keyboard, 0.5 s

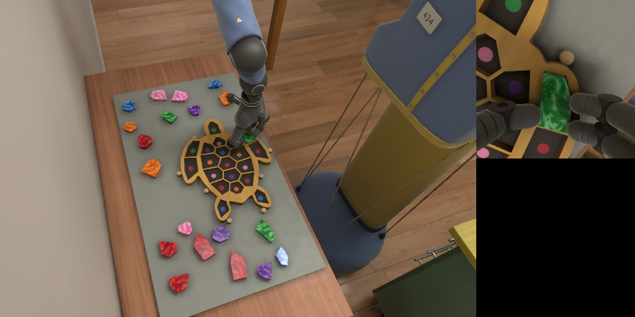R 99 920 670, 3 100 2, 65 -3 76, 26, tips 0 -26 159, 15 23 160, -15 23 161. Camera 1813, 6 84 53, 100 -8 0

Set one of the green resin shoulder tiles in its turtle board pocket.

> a4 r16 w3 z6 thumb 0 -8 2 index 0 8 2 middle 0 6 1
